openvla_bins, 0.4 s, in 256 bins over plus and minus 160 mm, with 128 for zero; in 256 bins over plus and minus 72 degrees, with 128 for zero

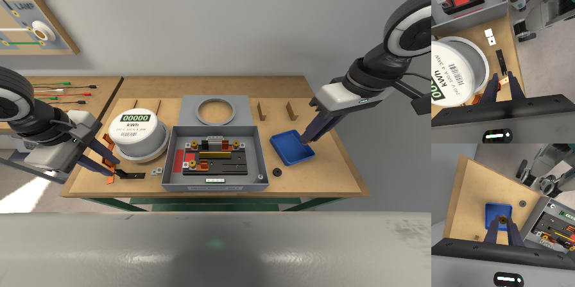R 267 -18 407, 0 53 85, -96 23 -15, 22. L -308 68 422, 0 54 84, -12 84 -53, 28. Base. Head 0 57. Camera 474, 0 -54 -84

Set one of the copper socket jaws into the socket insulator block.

128 128 128 128 128 128 0 106 113 133 128 163 183 55 128 128 128 128 128
